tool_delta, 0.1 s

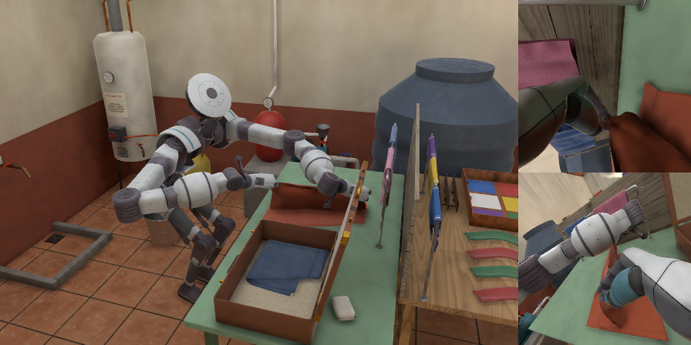R 37 929 1806, 28 49 82, 94 1 -33, 0, tips 19 49 153, 31 61 154, 4 64 156. L 458 989 1757, 34 50 80, -92 0 39, 0, tips 21 -45 154, 30 -63 155, 5 -58 153. Base. Camera 1114, -1 44 90, 100 2 0

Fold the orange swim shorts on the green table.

R531498518500500500500t506531487i498479491m503486492 L482500512500500500500t504465486i499523490m502507496 B500500500
